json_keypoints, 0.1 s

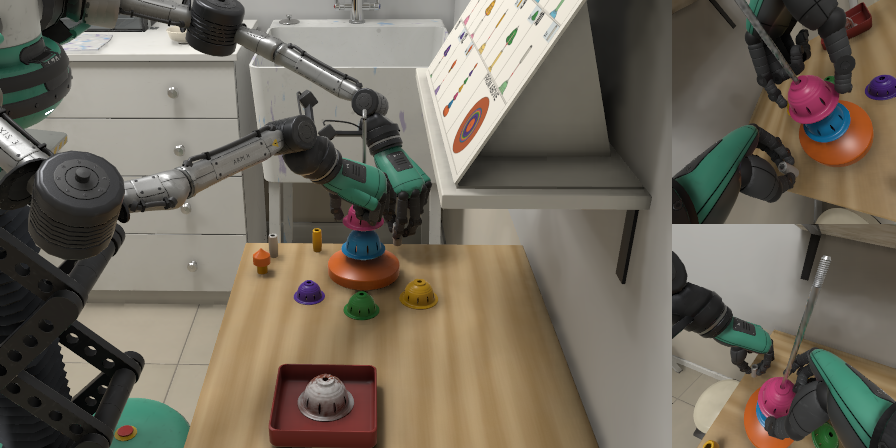R 587 5 113, 1 44 -90, 100 -1 0, 43, tips 15 7 124, 15 86 125, 6 44 74, -10 39 63, -21 39 59. L 645 84 45, 1 0 -100, -56 83 -1, 8, tips 15 -34 124, 24 -57 126, 6 -57 125, -10 -41 58, -21 -40 53. Base. Camera 590 -1102 653, -4 89 -45, 100 4 -1
{"right": {"points": [586.4, -47.0, 221.1, 555.7, 5.5, 113.0, 618.3, 5.1, 113.1], "thumb": [14.7, 7.1, 124.3], "index": [14.9, 85.9, 125.5], "middle": [6.2, 43.7, 73.5], "ring": [-9.8, 39.2, 63.0], "little": [-21.3, 38.9, 58.5]}, "left": {"points": [644.1, 84.1, 165.1, 637.5, 95.6, 45.0, 653.4, 72.4, 45.2], "thumb": [14.7, -34.0, 124.1], "index": [24.0, -56.8, 125.7], "middle": [6.3, -57.4, 124.8], "ring": [-9.9, -40.9, 58.0], "little": [-21.4, -40.0, 52.5]}, "base": [0.0, 0.0, 0.000]}

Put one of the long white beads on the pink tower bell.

{"right": {"points": [586.9, -62.1, 224.5, 556.5, -9.3, 116.5, 618.7, -9.8, 116.7], "thumb": [14.7, 7.9, 124.3], "index": [15.0, 86.6, 125.5], "middle": [6.2, 43.6, 74.1], "ring": [-9.8, 39.4, 64.5], "little": [-21.5, 39.0, 59.8]}, "left": {"points": [639.5, 83.5, 201.7, 634.9, 91.6, 81.6, 646.6, 75.4, 81.7], "thumb": [15.7, -42.1, 121.7], "index": [23.0, -50.7, 123.7], "middle": [6.1, -53.6, 123.0], "ring": [-9.9, -41.9, 56.0], "little": [-21.3, -40.8, 51.7]}, "base": [0.0, 0.1, 0.000]}
